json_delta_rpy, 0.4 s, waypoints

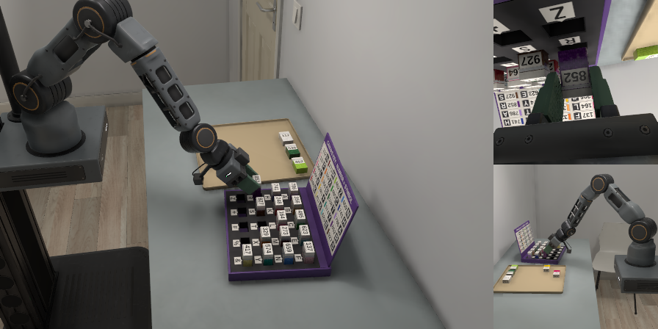R 569 -241 82, 68 -8 -73, 10 99 -1, 33. Base. Camera 383 -1138 804, 15 79 -59, 98 -18 2

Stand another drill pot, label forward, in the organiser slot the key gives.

{"arm": {"position": {"x": 5.8, "y": -1.1, "z": -6.4}, "rotation": {"roll": -0.1, "pitch": -0.4, "yaw": 0.0}, "grip": 0.31}}
